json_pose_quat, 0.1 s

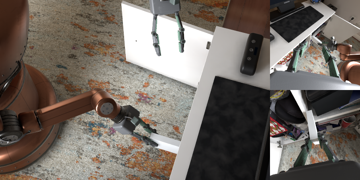R 722 22 325, 71 1 -71, 0 -100 0, 24. L 707 235 645, 33 -62 -71, -88 -47 0, 66. Camera 881 -548 1829, -17 44 -88, 95 32 -3
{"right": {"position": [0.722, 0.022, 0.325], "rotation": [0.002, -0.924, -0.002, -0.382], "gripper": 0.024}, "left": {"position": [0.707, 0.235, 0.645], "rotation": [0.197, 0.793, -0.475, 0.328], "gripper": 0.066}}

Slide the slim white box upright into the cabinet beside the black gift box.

{"right": {"position": [0.742, 0.022, 0.325], "rotation": [0.003, -0.923, -0.002, -0.384], "gripper": 0.019}}
